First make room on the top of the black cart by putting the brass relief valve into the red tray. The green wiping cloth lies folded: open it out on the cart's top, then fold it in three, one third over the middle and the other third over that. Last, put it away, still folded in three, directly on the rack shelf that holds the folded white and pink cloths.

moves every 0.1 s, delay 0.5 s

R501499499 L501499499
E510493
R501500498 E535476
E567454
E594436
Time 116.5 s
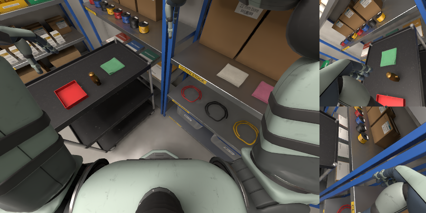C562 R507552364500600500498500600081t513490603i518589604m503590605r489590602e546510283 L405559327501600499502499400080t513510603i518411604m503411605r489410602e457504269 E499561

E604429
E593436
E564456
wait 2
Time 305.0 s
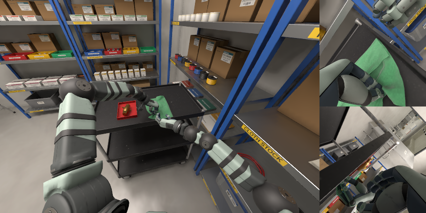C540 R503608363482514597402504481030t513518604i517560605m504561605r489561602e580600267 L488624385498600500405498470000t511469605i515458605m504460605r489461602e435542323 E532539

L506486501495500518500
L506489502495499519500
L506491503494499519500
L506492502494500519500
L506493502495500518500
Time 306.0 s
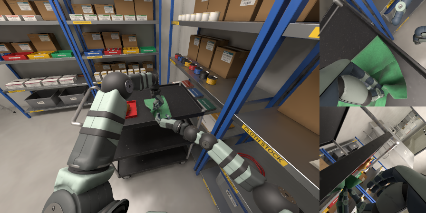C540 R502608362482514597402504481030t513518604i517560605m504561605r489561602e580600266 L490615387450585483419447475000t512469605i514457605m504460606r489461602e472542323 E532539

L500499498500501502500
hold
hold
hold
hold
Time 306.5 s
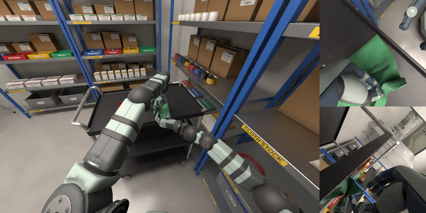C540 R502608362482514597402504481030t513518604i517560605m504561605r489561602e579600266 L491612388431569477434428479000t512468605i514457605m504460606r489461602e483554325 E532539

hold
L499499496
hold
hold
L500499498
hold
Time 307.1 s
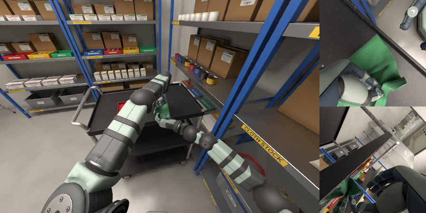C540 R502608362482514597402504481030t513518604i517560605m504561605r489561602e580600266 L492612388430568478435427480000t512468605i514457605m504460606r489461602e483554325 E532539

hold
hold
R493500502t500502500i500499500m500498500r500498500e489507503
R486501506t500505500i500498500m500499500e480510506
R479502510500500501500t500501500i500499500r500499500
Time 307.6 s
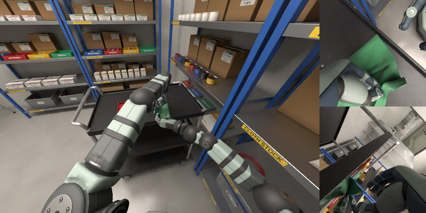C540 R502608362482514597402504481030t513518604i517560605m504561605r489561602e580600266 L491612388430568478435427480000t512468605i514457605m504460606r489461602e483554325 E532539

R477502512t500503500i500498500m500499500
R481502514500501501500t500499500i501500500
R488501515t500499500i501500500
R493501516i500501500
R496500516
R497500515
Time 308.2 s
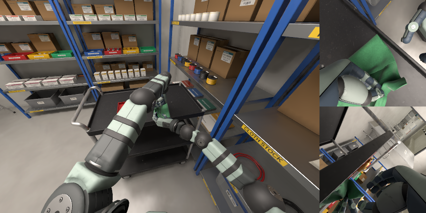C540 R496609366482514597402503481026t513521604i517559605m504559605r489559602e570603270 L491612388430568478435427480000t512468605i514457605m504460606r489461602e483554325 E532539

R497500512
R499499506
hold
hold
hold
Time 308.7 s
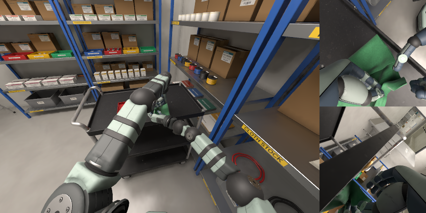C540 R490610375483514597402502482026t513520604i518559605m504559605r489559602e559598274 L491612388430568478435427480000t512468605i514457605m504460606r489461602e483554325 E532539

hold
Rt500502500i500498500m500499500r500498500
Rt500505500i500495500m500496500r500495500
R500499498
Rt500504500i500495500m500496500r500495500
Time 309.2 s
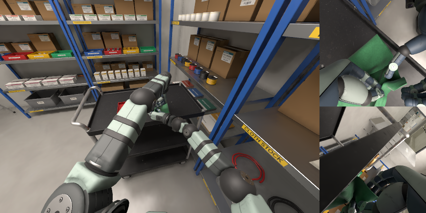C540 R490610378483514597402502482026t513520604i518559605m504559605r489559602e557597275 L491612388430568478435427480000t512468605i514457605m504460606r489461602e483554325 E532539

Rt500504500i500495500m500496500r500495500
Rt500504500i500495500m500496500r500495500
Rt500504500i500495500m500496500r500495500
Rt500504500i500495500m500496500r500495500
Rt500504500i500494500m500496500r500495500
Rt500504500i500494500m500496500r500495500
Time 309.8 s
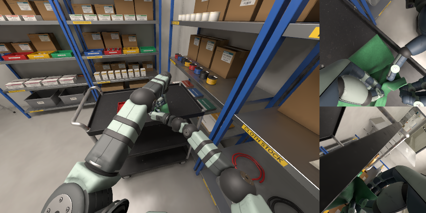C540 R490610378483514598402502482015t513526604i518552605m504553605r489553602e557597275 L491612388430568478435427480000t512468605i514457605m504460606r489461602e483554325 E532539

Rt500504500i500494499m500496500r500495500
Rt500504500i500494498m500495500r500495500
Rt500505500i500495498m500495500r500495500
Rt500506500m500495500
Rt500508499m500495500
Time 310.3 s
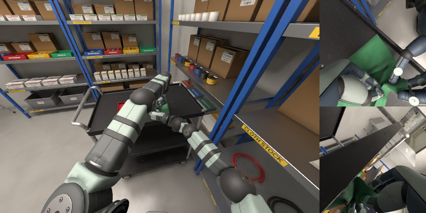C540 R490610378483514597402502482002t513532604i518545606m504547605r489545602e557597275 L491612388430568478435427480000t512468605i514457605m504460606r489461602e483554325 E532539

Rt501509497i499497499m500498499
Rt502517494i498492497m500496497
Rt503525490i498486494m501492496
Rt503525490
Rt503525490i499485494
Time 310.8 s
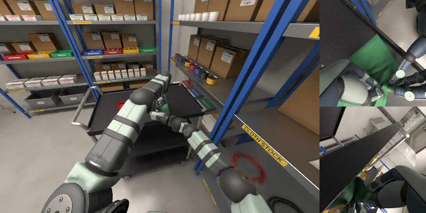C540 R490610378483514597402502482000t512533606i518543605m503542606r489539602e557597275 L491612388430568478435427480000t512468605i514457605m504460606r489461602e483554325 E532539

hold
hold
hold
Rm499491495
Lt503478491
Lt502486494i502507497m499501498r499496500
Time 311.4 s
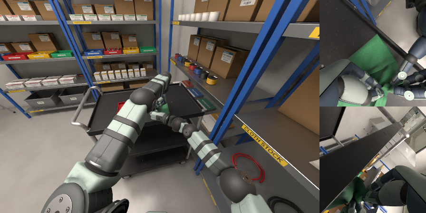C540 R490610378483514598402502482000t512536606i519542606m505542607r489539602e557597275 L491612388430568478435427480000t512468605i514457605m504460606r489461602e483554325 E532539

Rt503525490 Lt501499499i503495500m499491500r499488500
Lt501508500i502488500m499489499r500484501
Lt500510500i502488499m500486500r501490500
Li501491500r501493500
Ri497486493m500490495 Lt500504500m500495500
Li500499500m500499500
hold
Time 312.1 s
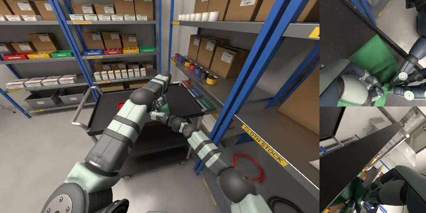C540 R490610378483514597402502482000t512536605i519542605m504542607r489539602e557597275 L491612388430568478435427480003t512469604i517453605m503454605r489451603e483554325 E532539

hold
hold
Lt500499500
L501497499501499498500t500501500i500499500m500498500r500498500
L502493501502498495500
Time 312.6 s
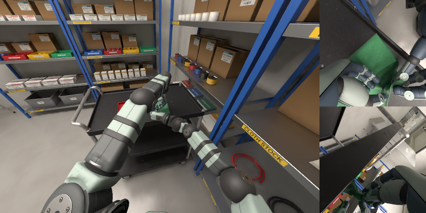C540 R490610378483514597402502482000t512538605i519542606m501541606r489539602e557597275 L491612388430568478435427480020t512477604i518444605m503445605r490444603e483554325 E532539

L503487504503497492500
L504483507504496488500
R499500498501499499500 L501484510506494486500
R497501497501499497500 L496487513507492486500
R495502497502499494500 L491490516507490487500
R494503496502499492500 L488493517507488488500
R493504496502499491500 L487494518508488488500
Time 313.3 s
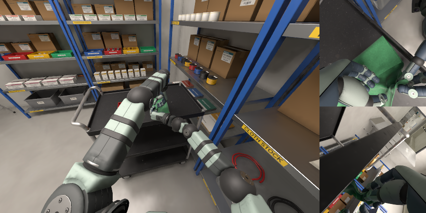C540 R490610378483514597402502482000t512538605i519542606m501541606r489539602e557597275 L493608391440577478428436474022t512478604i518444605m503443605r490442603e479552325 E532539

R493503496502499491500 L487494517508488488500
R493502496502499492500 L487495517508488488500
R495502496502499494500 L487496517508488488500
R497501497502499496500 L486500517507487489500
L485504518507486490500
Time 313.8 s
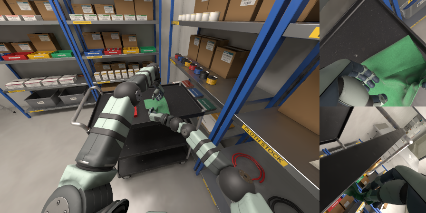C540 R487612377482513598403514480000t511538605i519542605m501541606r489539602e555595276 L490604400464591480422459452022t512478604i518444605m503443605r490442603e468549327 E532539

L483510520508486492500
L481516521508485493500
L481520520508485494500
L482520518507486495500
L486515515506488496500
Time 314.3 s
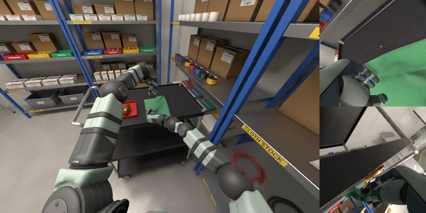C540 R484613376482512598405524479000t511538605i519542605m501541606r489539602e554594276 L483604411488598487430482430022t512478604i518444605m503443605r490442603e457549329 E532539

L490511510505491497500
L494506505503495498500
hold
hold
hold
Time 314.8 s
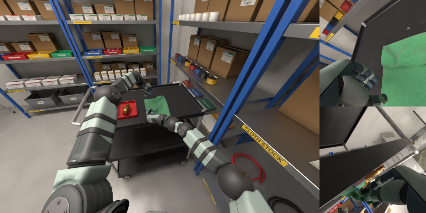C540 R485613376482512598405524479000t511538605i519542605m501541606r489539602e554594276 L474613423500600499450499413022t512478604i518444605m503443605r490442603e451555331 E532539

L500499497
L500501497t500501500i500499500m500499500r500499500
L499507497500501501500
L497515497499503501500
L496518497499504501500
L497516497499504501500
L499509497
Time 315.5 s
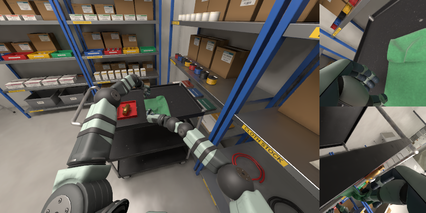C540 R485613376482512598405524479000t511538605i519542605m501541606r489539602e554594276 L472615425501600501454502411022t512478604i518443605m503443605r490442603e449557331 E532539

hold
L500498497
hold
hold
hold
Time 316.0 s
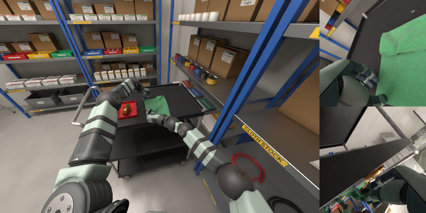C540 R485613376482512598405524479000t511538605i519542605m501541606r489539602e554594276 L471623424500600500449500414024t512479604i518443605m503442605r490441603e450562332 E532539

hold
L501498497
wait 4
L500500498
L500502498
L501502497
L501502497
L500502497
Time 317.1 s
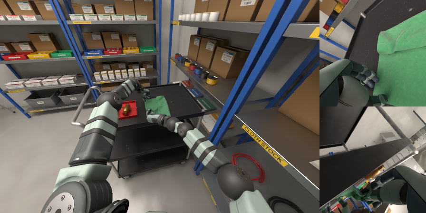C540 R485613376482512598405524479000t511538605i519542605m501541606r489539602e554594276 L470623424500600500449499414024t512479604i518443605m503442605r490441603e449562332 E532539

L500503497
hold
hold
Lt501501501i500499501
hold
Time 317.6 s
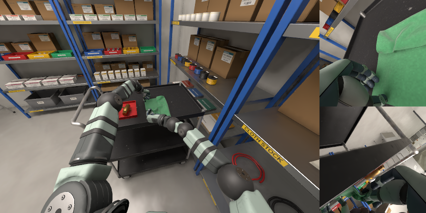C540 R485613377482512598405524479000t511538605i519542605m501541606r489539602e554594276 L471624425500600500449500414024t512479604i518443605m503442605r490441603e450563333 E532539

hold
Lt501497500i500503500m500503500r500505499
Lt500494500i500506500m500504500r500506499
Li500506500m500504501r500506500
Lt500495500i500506500m500505500r500505500
L500503497t500495500i500506500m500505500r500505500
Lt501495500i500506500m500506500r500505500
Lt501495500i500507500m500505500r500505500
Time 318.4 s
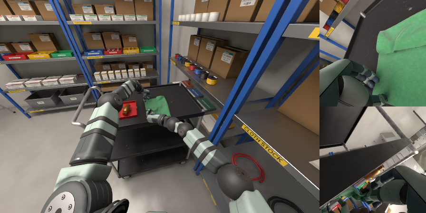C540 R485613377482512598405524479000t511538605i519542605m501541606r489539602e554594277 L471624425500600500449500414020t512477605i518445606m503444605r490445602e450563333 E532539

Lt500495500i500507499m500505500r500505500
Lt500494500i500507498m500506500r500505500
Lt500494500i500506498m500505500r500505500
Lt500494500m500506500r500505500
Lt501493499i499500500m500503499r500505500
